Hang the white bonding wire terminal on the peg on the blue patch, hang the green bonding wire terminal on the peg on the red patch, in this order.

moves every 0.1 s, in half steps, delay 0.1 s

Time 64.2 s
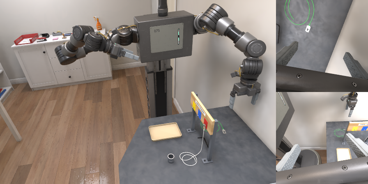C533 R486598487586548517527487405110e385598514 L617662448500600500599500517110e583560491

hold
L500492500
L499478498e490500502
L498452494
L497424491
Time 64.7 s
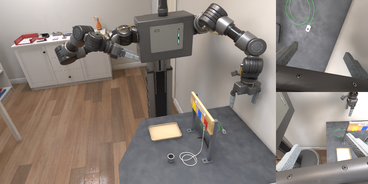C533 R486598487586548517527487405110e385598514 L617660448500600500599500517110e582560491

L495400487
L495386487
L495384487
L495390487e517452522
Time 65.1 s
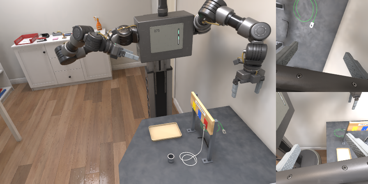C533 R486598487586548517527487405110e385598514 L616641446500600500599500517110e582551495

L496412489
L497438492
L499466496
hold
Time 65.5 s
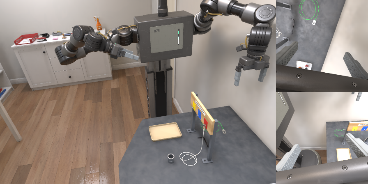C533 R486598487586548517527487405110e385598514 L616625444500600500599500517110e584544498

hold
hold
hold
L500500500 B500500495
B500500487
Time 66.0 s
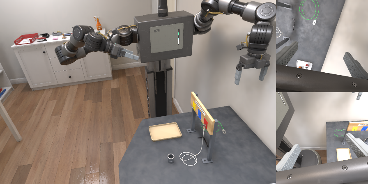C533 R486598487586548517527487405110e385598514 L616624444500600500599500517110e585543499

B500500477
L496498500 B500500468
R496500501 B500500459
B500500452
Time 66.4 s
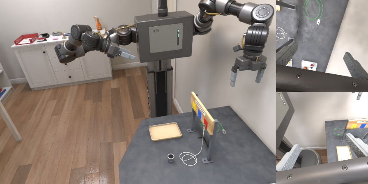C533 R481598489587548512521487403110e381598522 L607624439500600500599500511110e580543496

L498500501 B500500444
B500500437
R499500503 L498500501 B500500431
B500500425
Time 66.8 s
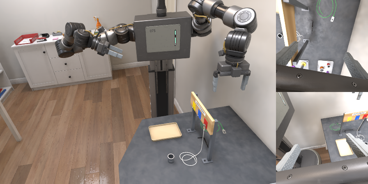C533 R466598498588548499506487401110e373598546 L583624429500600500600500495110e566543489

B500500421
R499498503 B500500418
B500500416
L500500500 B500500414
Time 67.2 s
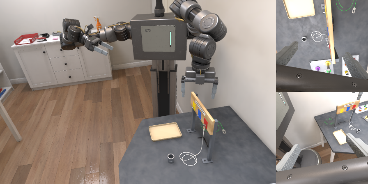C533 R447598515585548479484487402110e368598583 L546624421500600500596500473110e543543483

B500500414
B500500414
L501498502 B500500416
B500500419
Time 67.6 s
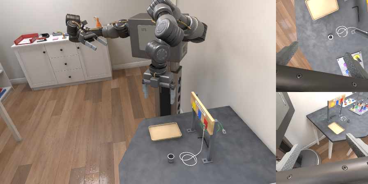C533 R432598537578548459460487409110e372598623 L505624422500600500587500450110e517543483

B500500421
B500500427
B500500431
B500500438
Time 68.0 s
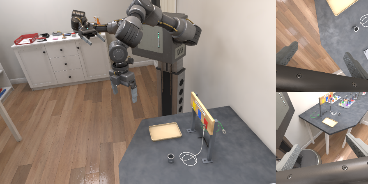C533 R424598561566548442441487421110e384598658 L468624432500600500573500432110e494543489

B500500445
R501500497 L503500497 B500500452
B500500460
L503500497 B500500469
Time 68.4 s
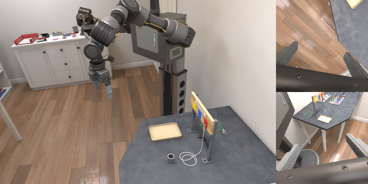C533 R421598579556548432428487431110e398598680 L444624444500600500561500421110e479543496

B500500478
R501500497 B500500488
R502500495 L503500497
hold
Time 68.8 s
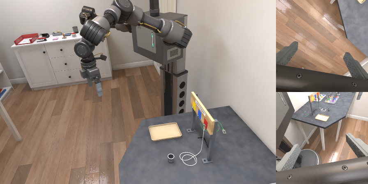C533 R421598586551548429424487437110e405598689 L434624450500600500556500417110e473543500

hold
hold
hold
L511500496499492498497
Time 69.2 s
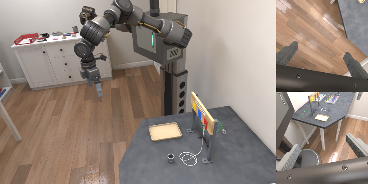C533 R421598585551548429424487437110e405598689 L435624450500600500555500417110e473543500

L527502488500482496489
L553504476499464492500
L573508467500450489492
L586508462499440485500
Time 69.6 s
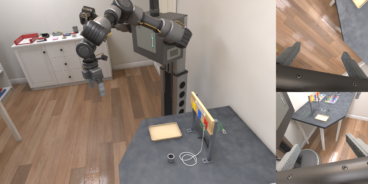C533 R421598586551548429424487437110e405598689 L439624448503600500564498424099e473542499

L591510458496438484493
L593510457494436483500
L592512455494436483493e516492473
L590512456492436484500
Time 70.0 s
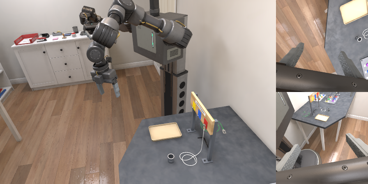C533 R421598585551548429424487436110e405598689 L456626440512599501589490455084e475541496

L590512456490436485493
L590514456487438483500
L590514456487438483494
L588516457487438481500
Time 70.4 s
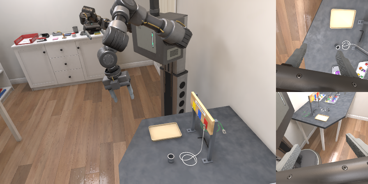C533 R421598585551548429424487437110e405598689 L473629431521598503598479497070e478541490

L590518456485438482493
L591518458483440483500e511510466
L592518460480440482493e513510465
L590518460479442482500
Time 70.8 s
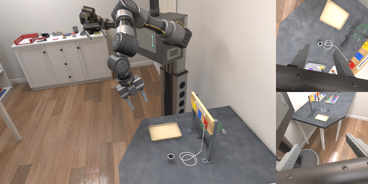C533 R421598585551548429424487437110e405598689 L491632423531595504587469538057e480543483

L591520462479442482493
L591522462476442481500
L591526464476442481497
L592528466473442480500
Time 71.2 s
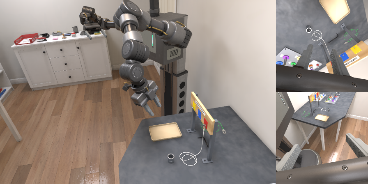C533 R421598586551548429424487437110e405598689 L508636416540591505562468572043e482546476

L591528470472444481500
L591530475470444481500
L590532479470446481500
L588534484470448481500e513532465
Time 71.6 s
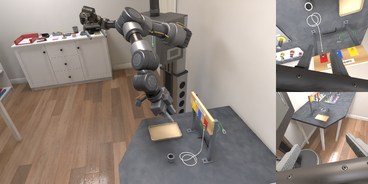C533 R421598585551548429424487437110e405598689 L525641410550587507526478594040e484552468

L584538490470452481500e512532468
L564530495475462486500
L542522499481474490500
L522510501
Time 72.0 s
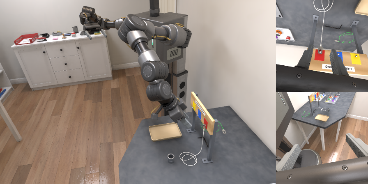C533 R421598585551548429424487437110e405598689 L541648408557582508493496600040e487558461

hold
hold
L498498501500500500500
hold
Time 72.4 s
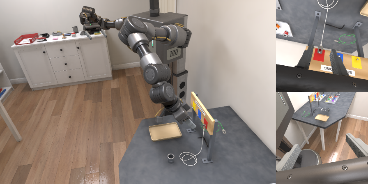C533 R421598586551548429424487437110e405598689 L544649408558581507487500599040e487560460

L500500500
L504502500500500500497
L511508502
L523516504500500500495
L536526506
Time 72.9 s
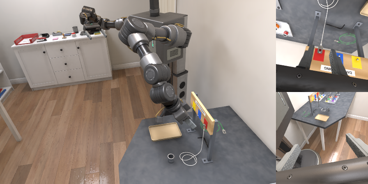C533 R421598586551548429424487437110e405598689 L544650408558581508487500599037e487560460

L547532506500498500495
L550534507
L543530506
L529520504
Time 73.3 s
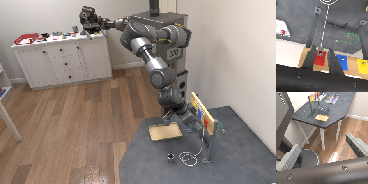C533 R421598585551548429424487437110e405598689 L552655409558581508486500599028e489564457

L518512504
L512506504
L509504501
hold
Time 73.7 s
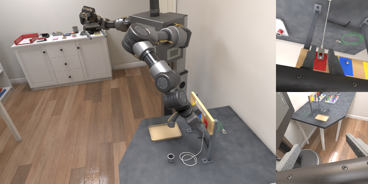C533 R421598585551548429424487437110e405598689 L557658410558581508486500599028e490566455

L502502499
hold
L498500501501500502487
hold
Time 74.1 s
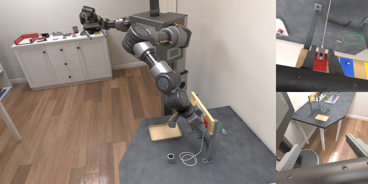C533 R421598585551548429424487437110e405598689 L557659410558581508486500599028e490567454

L500500500
hold
L500500500500500500497
hold
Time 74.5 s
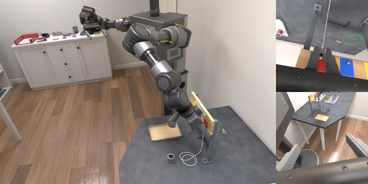C533 R421598585551548429424487437110e405598689 L557659410558581508486500599016e490566454

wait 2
L500496500500500500494
L499492498
L499490498
L497490499
hold
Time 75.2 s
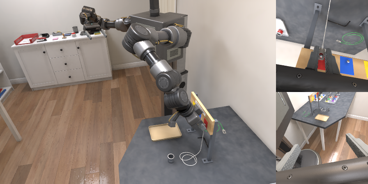C533 R421598585551548429424487437110e405598689 L557658410558581508486500599015e490566454

L498496501
hold
L497500499
L497500499
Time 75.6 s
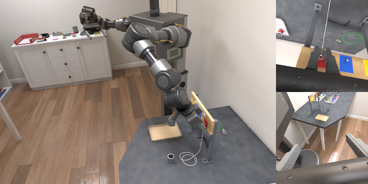C533 R421598585551548429424487437110e405598689 L557657410558581508486500599015e490565455

L496500500
hold
hold
hold
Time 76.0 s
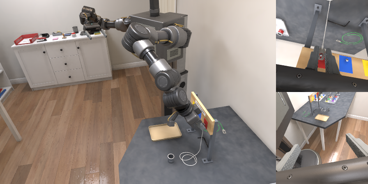C533 R421598585551548429424487437110e405598689 L556657410558581508486500599015e490565455

L494500500
L487500500
L481500513
L480500533
L482500554e472486534
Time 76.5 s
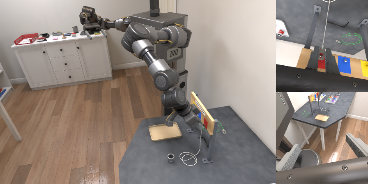C533 R421598585551548429424487437110e405598689 L554657410558581508486500599015e489565456

L488498564e473484536
L494498564e475486535
L499498556e477492530
L505500537e487496518
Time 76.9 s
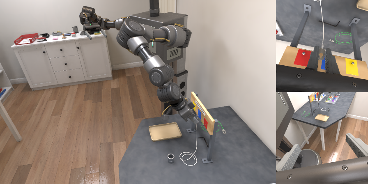C533 R421598586551548429424487436110e405598689 L551657421558581508486500599015e483562463

L509500518e496496506
hold
L504500500
L502500499
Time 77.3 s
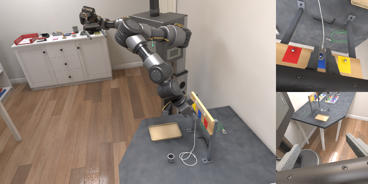C533 R421598585551548429424487436110e405598689 L552657426558581508486500599015e482562465

hold
hold
L502500499
L504502500
L506502500
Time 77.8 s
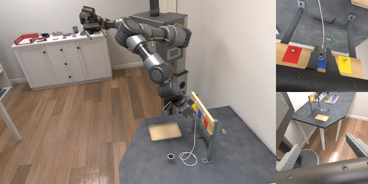C533 R421598585551548429424487437110e405598689 L552657426558581508486500599015e482562465

L507500502
L507498502
L507498502
L507500502
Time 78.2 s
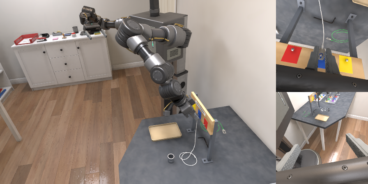C533 R421598585551548429424487437110e405598689 L554657426558581508486500599015e482562464

L506502500
L504504500
L502506499
hold
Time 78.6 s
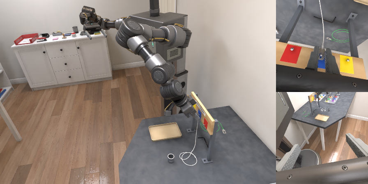C533 R421598585551548429424487437110e405598689 L555657426558581508486500599015e483562464

L500504500
L500506500
L501508502
hold
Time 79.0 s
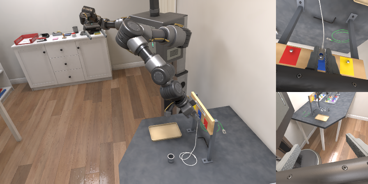C533 R421598586551548429424487437110e405598689 L555658426558581508486500599015e483563463

hold
hold
L500500500500500500517
hold
hold
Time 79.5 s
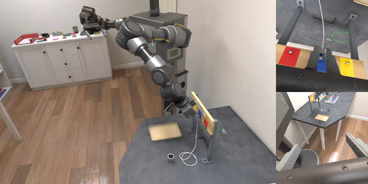C533 R421598585551548429424487437110e405598689 L555659426558581508486500599024e482564463

hold
L497498499
L490494497
L477486496
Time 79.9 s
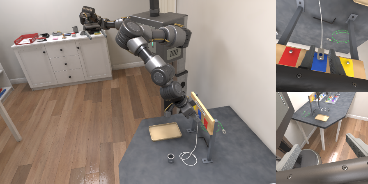C533 R421598585551548429424487437110e405598689 L554659426558581508486500599032e482564463

L462476495
L457474494
L464478496
L480488497
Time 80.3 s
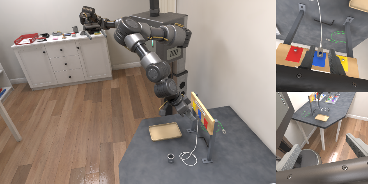C533 R421598586551548429424487437110e405598689 L548654425558581508486500599032e481561467

L491494499
hold
hold
hold
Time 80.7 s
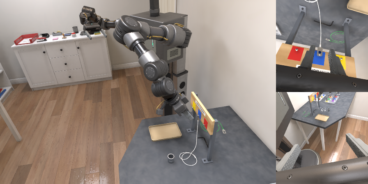C533 R421598585551548429424487437110e405598689 L546653425558581508486500599032e480560469

L498488501498496501500
L494472500497492503500
L489442500493486505500e518442515
L491418503490480508503
L502398510486474509500
